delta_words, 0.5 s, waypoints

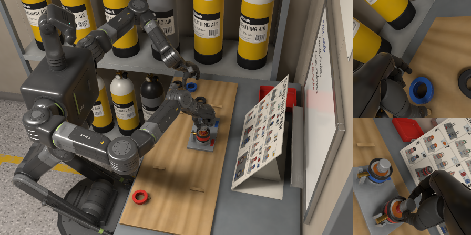R 54 1103 1063, 0 100 0, 92 0 39, 12, tips 15 27 124, 15 65 126, 6 43 69, -9 41 61, -22 40 55. L 12 1169 1419, 0 100 0, -72 0 -69, 49, tips 15 -3 124, 15 -90 126, 7 -44 74, -10 -41 66, -21 -39 60. Base. Camera 2049, -4 70 71, 100 5 0

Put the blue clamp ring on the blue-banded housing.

R right 1 down 15 close 12t500506499i501495499m500500500r500500500l500500500 L right 1 down 23t500499500i500500500m500500500r500500499l500500500 B500500500
